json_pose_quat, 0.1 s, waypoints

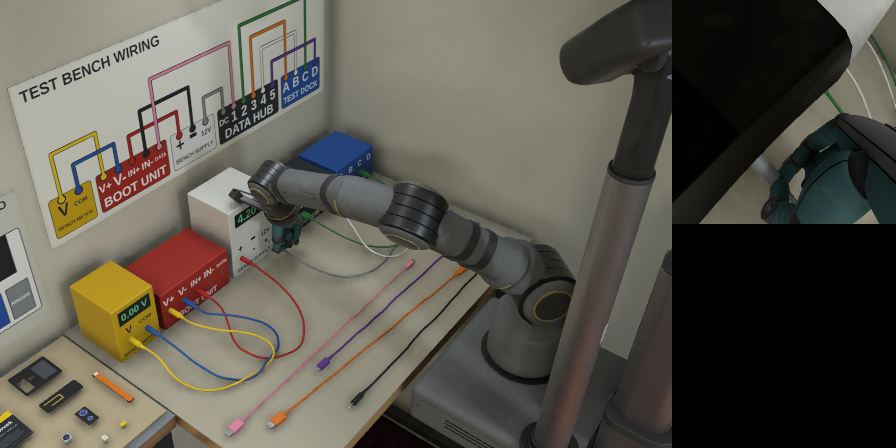R 555 73 33, 5 26 -97, 3 -97 -25, 0, tips 15 34 90, 16 45 91, 5 37 53. Base. Camera -228 942 995, 48 -64 -61, -79 -61 2
{"arm": {"position": [0.555, 0.073, 0.033], "rotation": [0.128, -0.991, -0.012, -0.028], "gripper": 0.000, "thumb": [0.015, 0.034, 0.090], "index": [0.016, 0.045, 0.091], "middle": [0.005, 0.037, 0.053]}, "base": [0.000, 0.000, 0.000]}

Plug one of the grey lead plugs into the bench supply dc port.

{"arm": {"position": [0.563, 0.073, 0.034], "rotation": [0.129, -0.991, -0.012, -0.030], "thumb": [0.019, 0.055, 0.073], "index": [0.021, 0.025, 0.075]}, "base": [0.000, -0.001, 0.000]}
